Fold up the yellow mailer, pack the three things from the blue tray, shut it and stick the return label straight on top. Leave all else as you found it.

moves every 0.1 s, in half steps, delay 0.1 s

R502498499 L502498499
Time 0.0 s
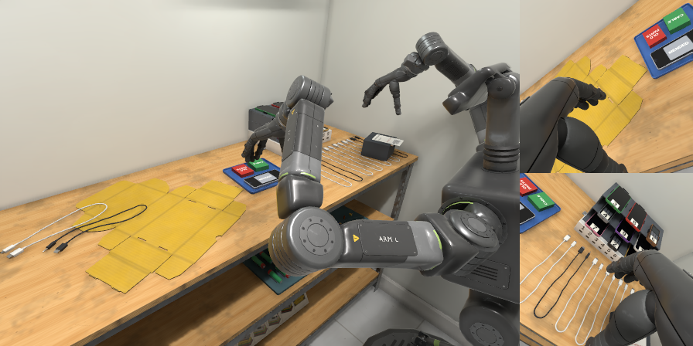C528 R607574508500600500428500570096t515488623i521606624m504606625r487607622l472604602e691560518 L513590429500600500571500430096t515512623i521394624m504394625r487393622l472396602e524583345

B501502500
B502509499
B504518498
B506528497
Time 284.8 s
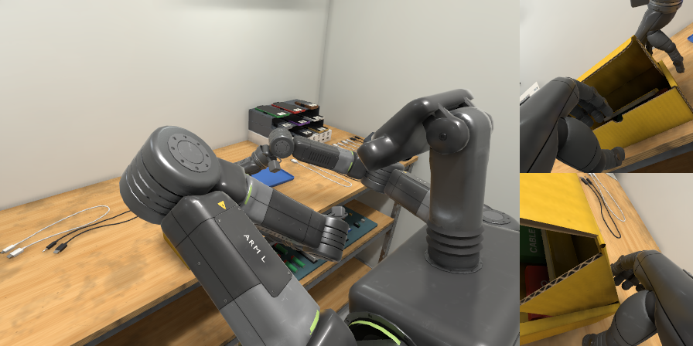C528 R486627445483598499402483497076t515501624i521592625m504593625r488593622l472594608e593604445 L502615392461585535563553443043t515482625i521424626m504424626r487424622l473421610e477547331

L500458500493500492500t500515500i500485500m500485500r500485500l500486498e495484464
L493462508494500494500t500518500i500483500m500483500r500483500l500486496
L487464517494500494500
L485470522494500494500
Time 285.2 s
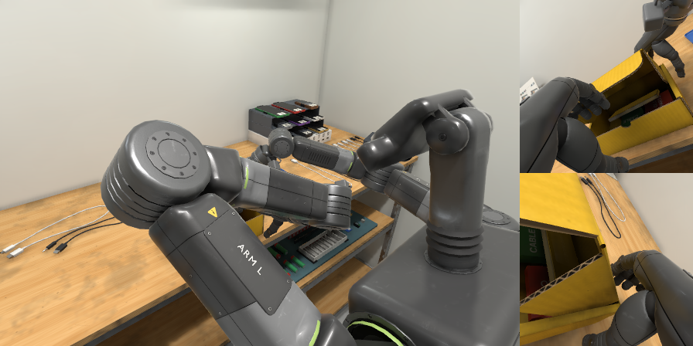C528 R485627445483598500402483497076t515501624i521592625m504593625r488593622l472594608e593604445 L504606392467590529567545441073t515497625i521408626m504409626r487408622l473408608e476543323

L484474528496500493500i500499499l499498499
L484478532496500493500
L482482533496498493500
L482484536494498494500m500499499
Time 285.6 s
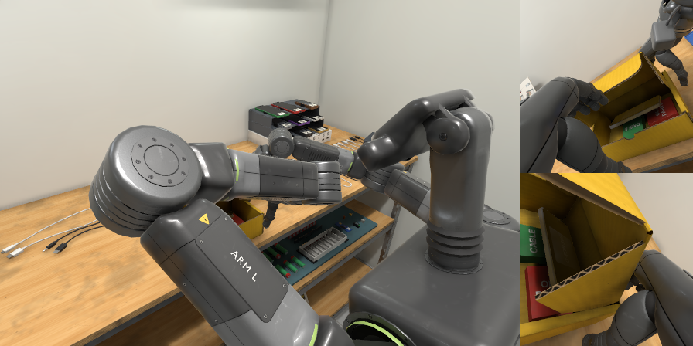C528 R485627445483598500402483497076t515501624i521592625m504593625r488593622l472594608e593604445 L501601397471592526569539439086t515504625i521403625m504403626r487403622l473404606e474543321

L483488538494500494500e501506509
L484490540494500494500
L482494541496500493500m501497500
L484494540497500495500i501498500m502496500
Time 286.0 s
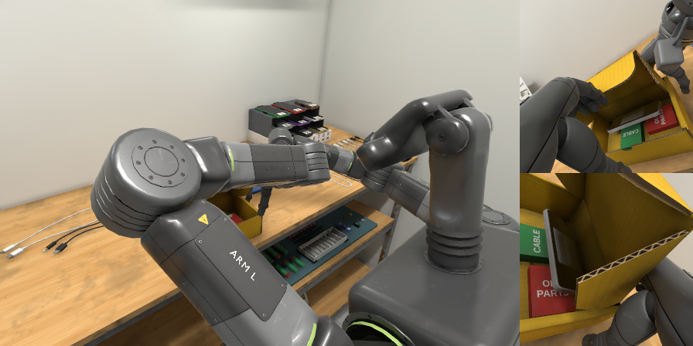C528 R485627445483599499402483498076t515501624i520592625m504593625r488593622l472594608e593604445 L497599404474594522571534439084t515504625i520404625m503405625r487403622l473404607e474544322

L490496527
L498498513499502498500i502495500m502496500
Lm502496500
R501504490i502500500 Li503494499m502496500
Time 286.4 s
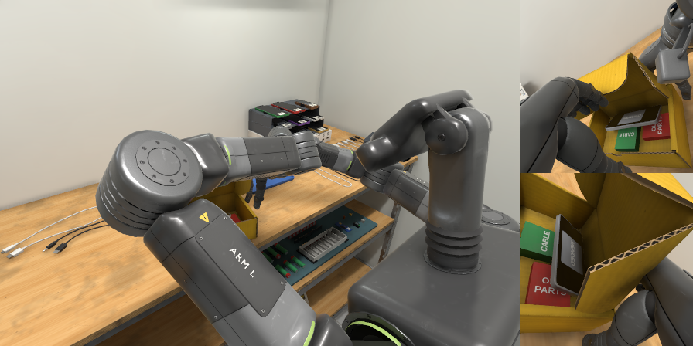C528 R485627446483599498401483499076t515501624i520592625m504593625r488593622l472594608e593603445 L495599409476595520573531439084t515504625i520406626m503404625r487403622l473404607e474546325

hold
Ri502501500 L502498499m502497500
L506498490i503494499
R501504495 L511498480
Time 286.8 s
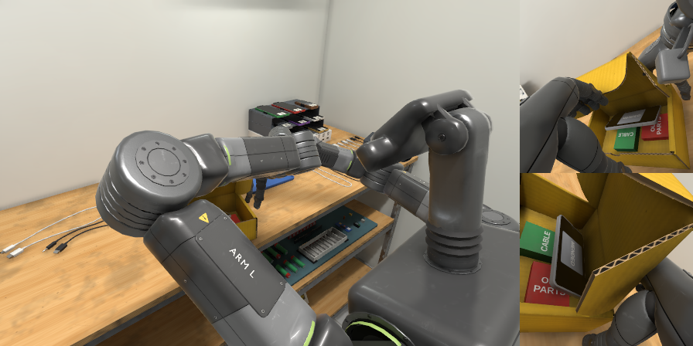C528 R486626446483599498401483499076t515501624i521592625m504593625r488593622l472594608e593603445 L495599409477595520573531439086t515504625i521404626m504402625r487403622l472404607e474546325

R502504508 L516500475i502495499
R509498527 L510500469i501498499m500501500
R524482549 L494498457i499503500m499502500e488496468
R532472555i499500500 L480496445i498504501e478500450
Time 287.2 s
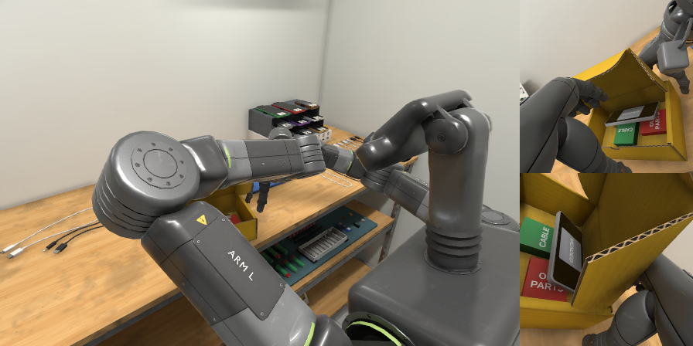C528 R486627448483599499401483498076t515501624i522593625m504593625r488593622l472594608e593604445 L497599406477595521572531438090t515504625i523399625m505400625r487403622l472404606e473546323

R524476534 L472496440m499502500e473504442
L473496446e476508447
R502498499 L483498466i500501500
hold
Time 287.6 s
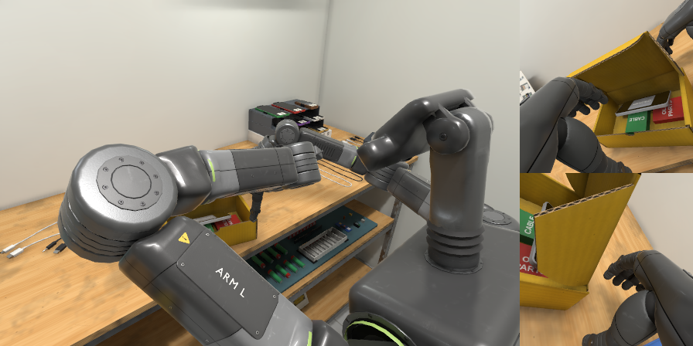C528 R490624455483598499402483497076t515501624i521593625m504593625r488593622l472594608e596602446 L493598396477595521572531438087t515504625i521402626m504402625r487403622l472404606e469546312

hold
hold
hold
hold
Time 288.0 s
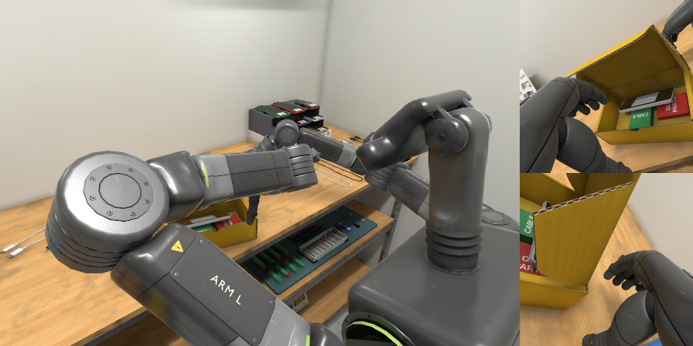C528 R490624455483598500402483498076t515501624i521593625m504593625r488593622l472594608e596603446 L492599394477595520572531438086t515504625i521403626m504403625r487403622l472404606e468546311

hold
R498498497
hold
hold
R502496499
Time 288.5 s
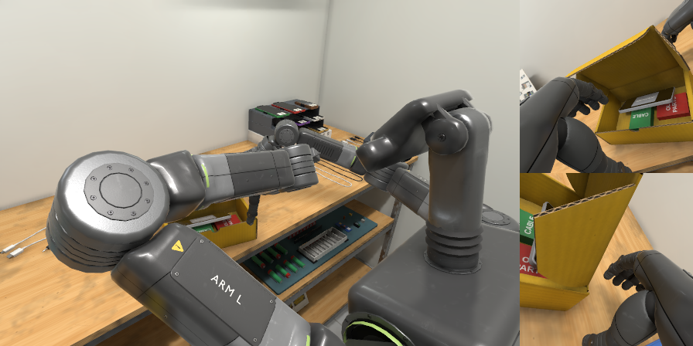C528 R490624455483598500402483497076t515501624i521593625m504593625r488593622l472594608e596603446 L492599394477595520572531438086t515504625i521403626m504403625r487403622l472404606e468546311

hold
Rt500501500i500498500m500499500l500495502 L499498498m500501500l500502501
R514488496492500507500t500507500i500493500m500493500r500494500l500491502 L486496492498510501500t500494500i500506500m500507500r500506500l500506503
R529476495482498517500t500511500i500488500m500488500r500489500 L468492481497524499500t500489500i500511500m500512500r500511500l500511503
R543468494475496524500t500506500i500497500m500499500r500493500l500498500e558524508 L454490473497536499500i500510500m500512500r500511500l500510502
R546466492473494525500t500499500i500499500m500499500r500499500l500500499 L449490472499540498500t500491500i500510500m500506500r500510500
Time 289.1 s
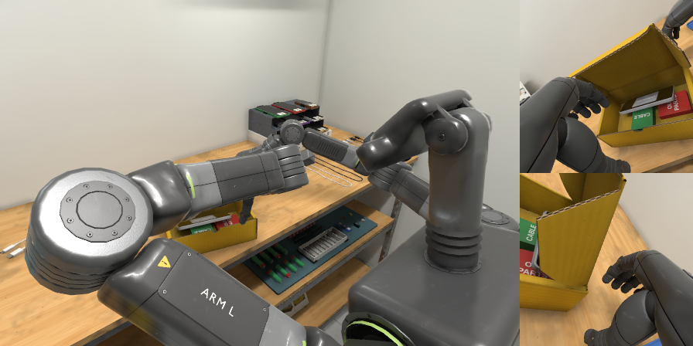C528 R493621454476597492403476498060t515509624i521584625m504584625r488585622l472585610e599604447 L488598392479595521566530431070t515496625i521411626m504412625r487411622l473413609e465548306

R547464494471494526500t500503500i500497500m500497500r500497500l500498500 L449490472499540498500t500493500i500504500m500505500r500505500
R545464495471494526500t500507500i500495500m500496500 L449490472499538498500t500498500i500504500r500504500
R545464495471496526500t500501500i500499500m500499500r499500500l500499500 L449490472497540499500t500498500m500503500
R545466495471496526500t500501500i500499500m500499500r500499500 L450490473497540499500m500501500e487554422
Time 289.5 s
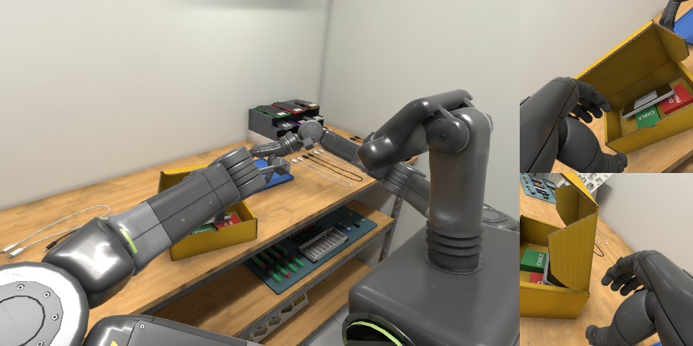C528 R500615453463590476408461500055t515512624i521582625m504583625r488583622l472584609e610609447 L480597388485596525549529417057t515489625i521418626m504418625r487418622l473416610e457560287

R547466494472496528500m500498500 L450490473498540501500t500501500l500499500e493548432
R547466494470494529500 L450490473500540500500t500499500i500501500l500501500e497546442
R544466493471494526500 L450490473497540499500t501491499i500505499m500503499l500501500
R544468493471494526500 L447492473497540499500t500498500i500500499m500501500
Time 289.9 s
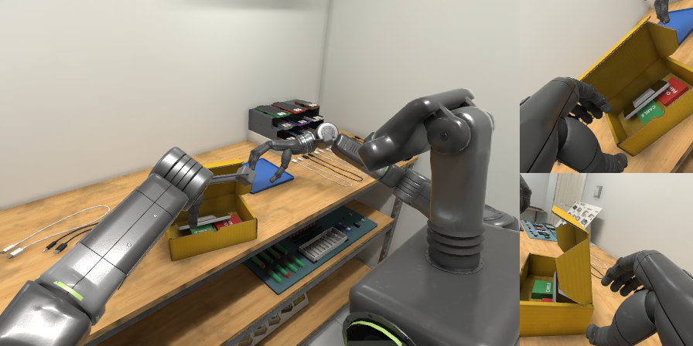C528 R509607451447573458417444507054t515512624i521581625m504581625r488582622l472584609e620616446 L469595382493596527522527406055t515489625i521420626m504419625r487419622l473416610e456570273

R542468492471494526500 L448490474497540499500
R544468493471494526500 L451490475500538500500i500497500
R544468493471494526500 L466492481500530500500m500499500
R543470491471496526500e527536482 L482494489
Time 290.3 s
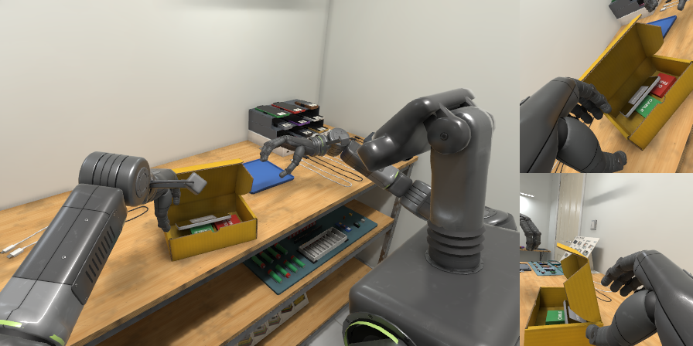C528 R517601449438554443427433516053t515513624i521581625m504581625r488582622l472584609e626624443 L459593378501596526498526404052t515487625i521419625m504420625r487419622l473417610e455577268

R533478493479496519500
hold
R506494499
hold
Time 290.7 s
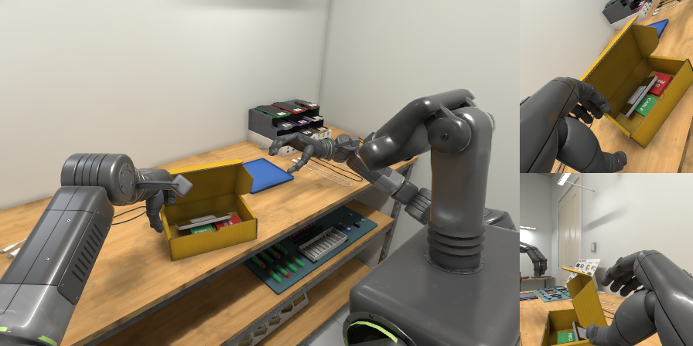C528 R522597448434540437435428523053t515513624i521581625m504581625r488582622l472584609e630629440 L458593377502597526494526404053t515487625i521419625m504419625r487419622l473417610e455578268

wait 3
L503498498
L504498500
hold
hold
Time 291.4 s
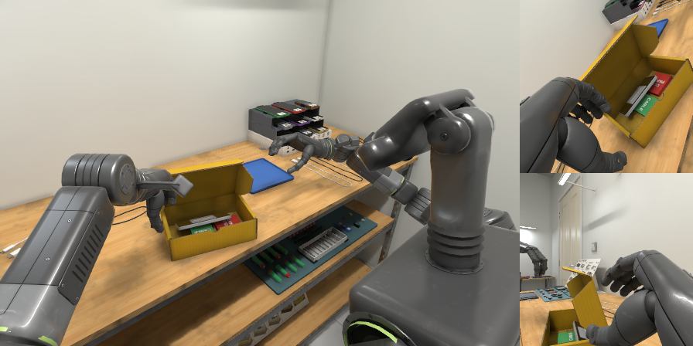C528 R522597448434540436434428523053t515513624i521581625m504581625r488582622l472584609e630629440 L458593377502597526494526404053t515487625i521419625m504419625r487419622l473417610e455578268

hold
B501502499
B505510494
L501498497 B511524485
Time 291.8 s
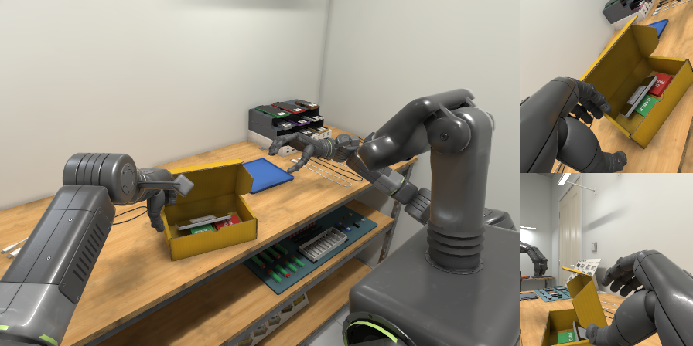C528 R522597448434540437435428523053t515513624i521581625m504581625r488582622l472584609e630629440 L458593378502597526494526404053t515487625i521419625m504419625r487419622l473417610e455578268

R494498497500500500500 B517539476
B521548470
B523550469
B521546471
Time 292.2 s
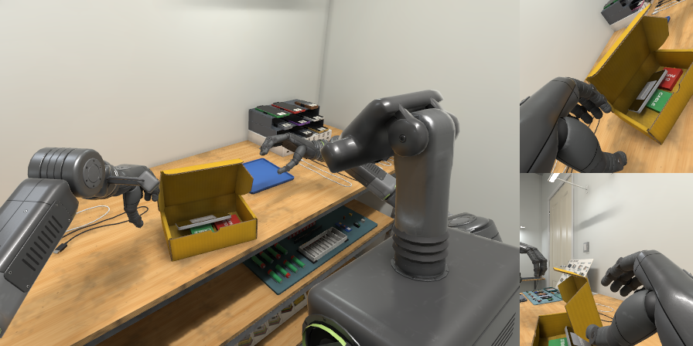C528 R513597447429540441436428528053t515513624i521581625m504581625r488582622l472584609e622629433 L445594381504597526487526404053t515487625i521419625m504419625r487419622l473417610e437578272

B517537477
B510523485
hold
hold
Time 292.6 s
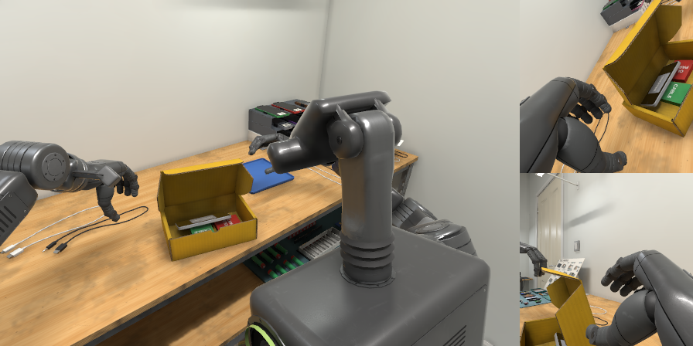C528 R506597447426540446438428532053t515513624i521581625m504581625r488582622l472584609e614629425 L434594386506597525482526405053t515487625i521419625m504419625r487419622l473417610e418578278

hold
hold
hold
hold
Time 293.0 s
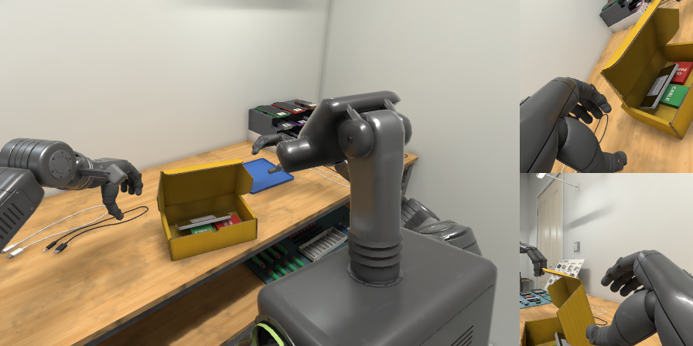C528 R509597448426540446438428532053t515513624i521581625m504581625r488582622l472584609e614629425 L436593386505597525481526405053t515487625i521419625m504419625r487419622l473417610e418578278

hold
R503498498
hold
hold
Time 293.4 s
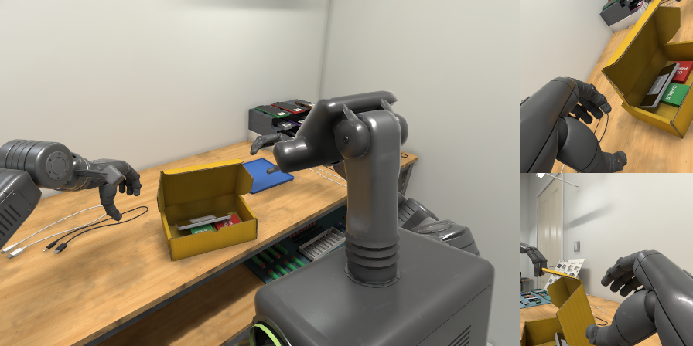C528 R508597447426540446438428532053t515513624i521581625m504581625r488582622l472584609e614629425 L435593386505597525482526405053t515487625i521419625m504419625r487419622l473417610e418578278

hold
L497500511505508488500
L492502523508516474500
L487504533511520466500
L485504534511520463500
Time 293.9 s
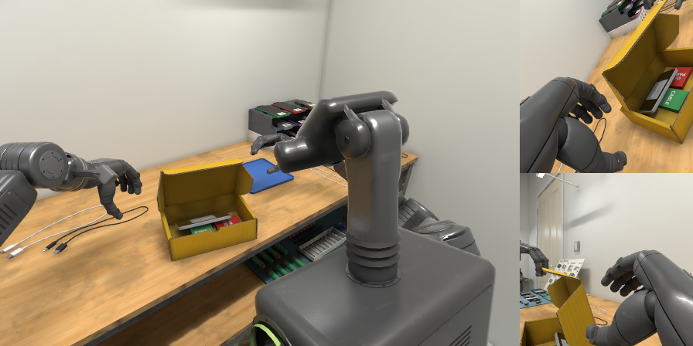C528 R508597447426540446438428532053t515513624i521581625m504581625r488582622l472584609e614629425 L435593388513595527479530407053t515487625i521419625m504419625r487419622l473417610e417579279

L487504533512520465500
L488504532512520465500
L489504534512520465500
L489504534512522465500
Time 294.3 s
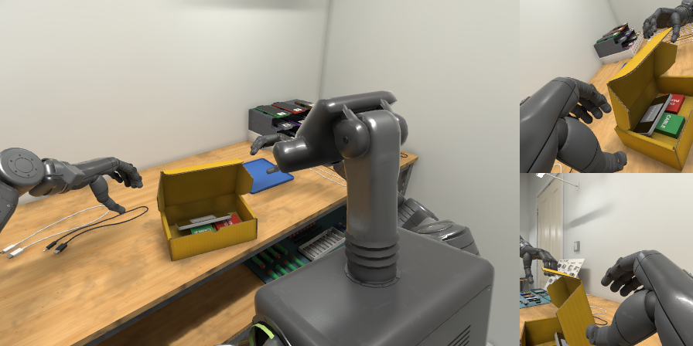C528 R508597448426540446438428532053t515513624i521581625m504581625r488582622l472584609e614629425 L433594394539587530475542413053t515487625i521419625m504419625r487419622l473417610e415584286

L489506534512522465500e494556566
L489506534511522463500e498568573
L489508534511520463500e503568577
L490506536511520463500e510564582
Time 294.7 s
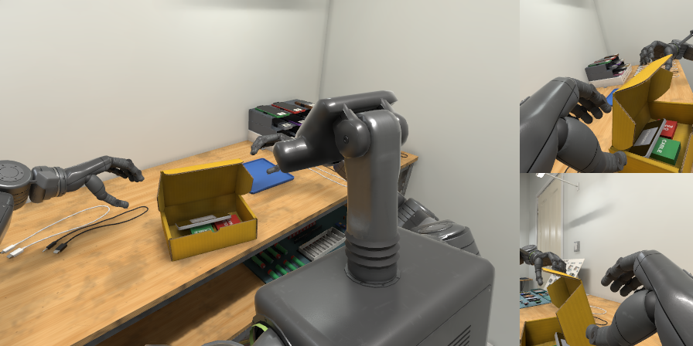C528 R508597448426540446438428532053t515513624i521581625m504581625r488582622l472584609e614629425 L432595401562573529474554420053t515487625i521419625m504419625r487419622l473417610e414593297

L490506536512520465500e516562588
R501498497 L492506535511520466500e524560594
R494496494 L490508536512520465500e532552604
R488496491 L494506534511520466500e541540603
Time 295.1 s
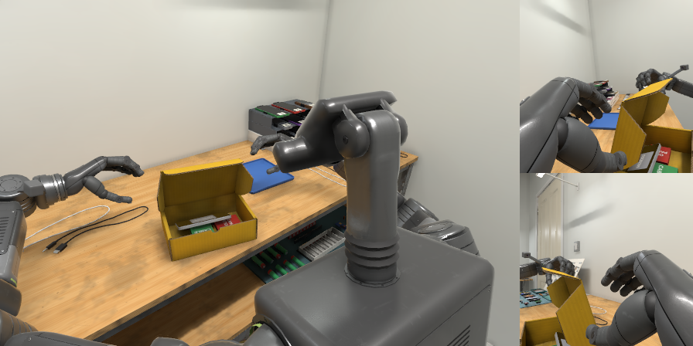C528 R508597448426540446438428532053t515513624i521581625m504581625r488582622l472584609e614629425 L430596408580554525478566428053t515487625i521419625m504419625r487419622l473417610e417605313

R488496491 L497506523508514477500e531522574
Le516508535
hold
hold
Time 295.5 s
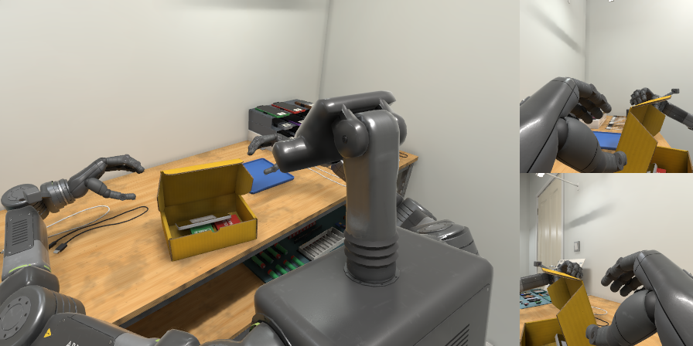C528 R506597447426540446438428532053t515513624i521581625m504581625r488582622l472584609e613629426 L429597413590539519483572433053t515487625i521419625m504419625r487419622l473417610e422611327

hold
hold
hold
R500500500
R502500499
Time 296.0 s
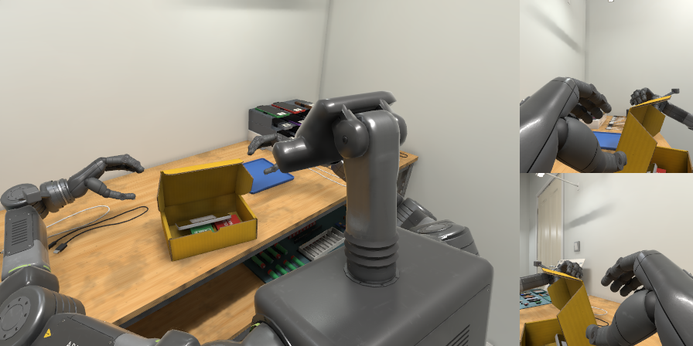C528 R506597447426540446438428532053t515513624i521581625m504581625r488582622l472584609e613629426 L429597413590539519482572433053t515487625i521419625m504419625r487419622l473417610e422611326

hold
R502498499
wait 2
R480498489 L524498505
R459498477 L545498513e508526502
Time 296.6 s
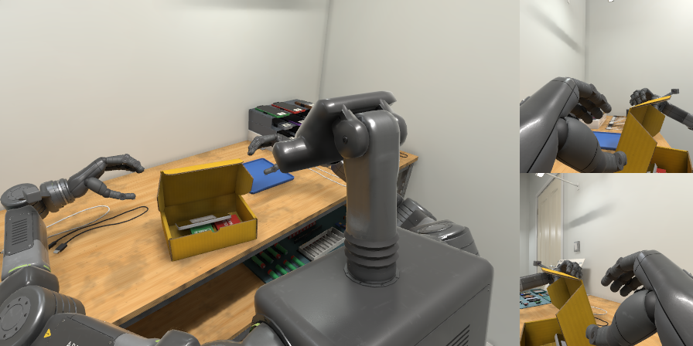C528 R506597447426540446438428532053t515513624i521581625m504581625r488582622l472584609e613629426 L429597413590539519482572433053t515487625i521419625m504419625r487419622l473417610e422611326

R448500465 L560500516e511538503
R452500465 L558502513e511540503
R459502466 L553502508e510536501
R469500470 L544502505e511534503
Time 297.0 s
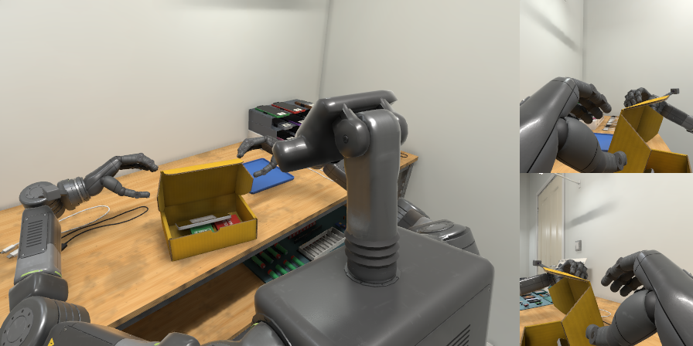C528 R497597442426540446438428531053t515513624i521581625m504581625r488582622l472584609e608630427 L439597416590540519482572433053t515487625i521419625m504419625r487419622l473417610e423616326

R478500478 L532500503e510526506
R487500482501502502500 L524502498e509522504
R497506479513502506500 L518504487513500506500t500499499e510528497
R508510470526500513500 L517510474525500511500
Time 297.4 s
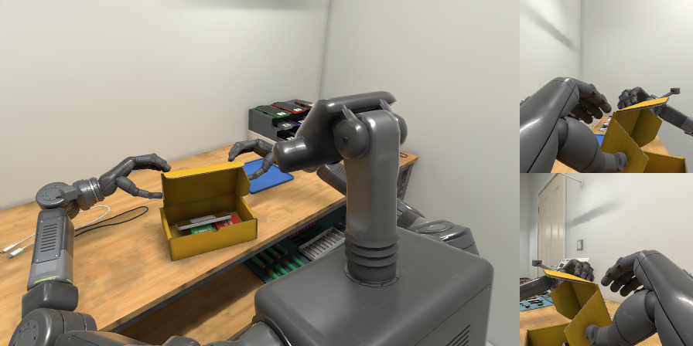C528 R492598438426540446438428532054t515512624i521581625m504581625r488582622l472584609e606630427 L445598417590540519482572433054t515488625i521419625m504419625r487419622l473417610e425622326

R515516466535500517500 L517516465534500515500
R517518465535500517500 L515518466537500516500t501498500
R516522468537500516500t500502500 L513522467540500516500
R514524469537500516500 L514524469537500516500
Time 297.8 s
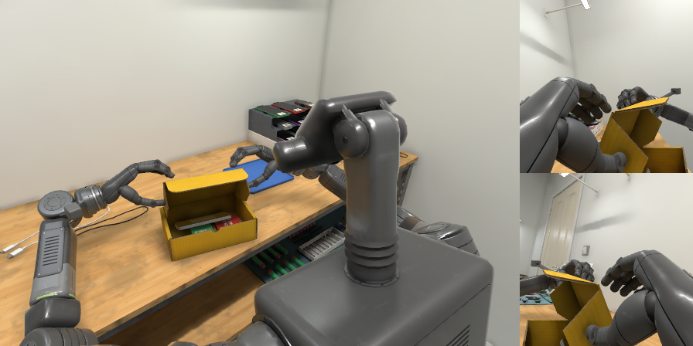C528 R494601432422542454446418517054t515512624i521581625m504581625r488582622l472584609e607636424 L448601412586543527476582448054t514488624i521419625m504419625r487419622l473417610e426629322

R514526471537500516500t500501500e503534477 L514526471537500516500
R512528472537498516500t500499500e502534476 L514528471535500517500
R511530475535498517500t500499500e499534475 L513530474535502517500
R509530476534500515500 L512530477534502515500
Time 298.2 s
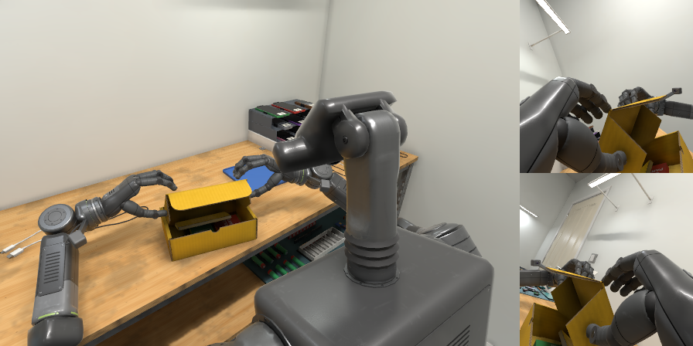C528 R496606428417544465454411496053t515513624i521581625m504581625r488582622l472584609e608642419 L450606407581544538466589469053t515487624i521419625m504419625r487419622l473417610e428635318

R507520484522500510500 L508520486524500509500
hold
R495492503494500497500 L497496499502500499500
hold
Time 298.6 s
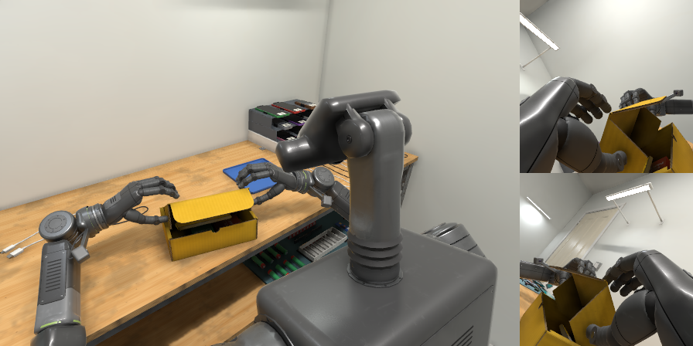C528 R498610425414543472461410481053t515513624i521581625m504581625r488582622l472584609e608647416 L451608404579544543461590481053t515487624i521419625m504419625r487419622l473417610e429637316

R497492502496500498500
Lt500501500
hold
R499498498 L499498498500500500500e495494496
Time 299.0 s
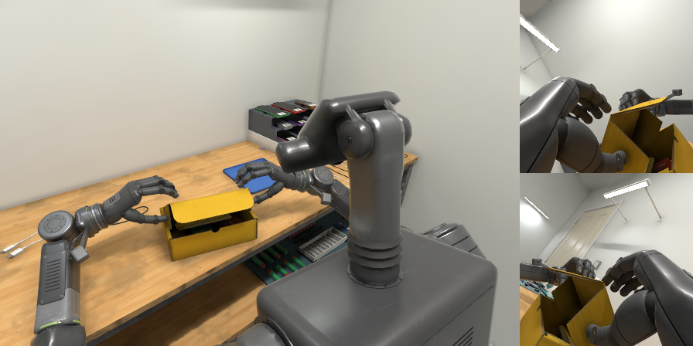C528 R497609425415543470460410484053t515513624i521581625m504581625r488582622l472584609e608646416 L451607404579543544461590482053t515487624i521419625m504419625r487419622l473417610e429638317

Le490488490
Le485482486
L502496496
L502496496
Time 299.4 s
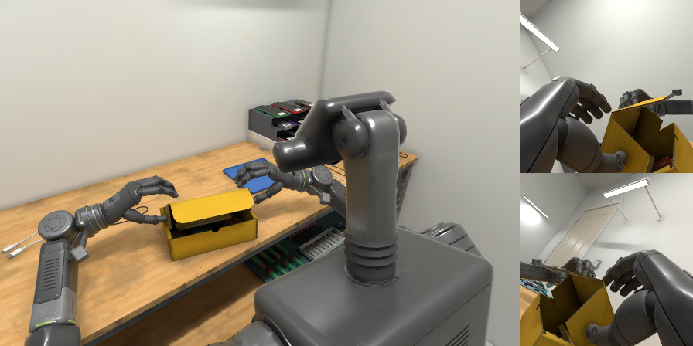C528 R497610426415543471460410484053t515512624i521581625m504581625r488582622l472584609e608646417 L450608405579543544461590482054t515488624i521419625m504419625r487419622l473417610e427636315

hold
hold
hold
Le496494498
Le485480490
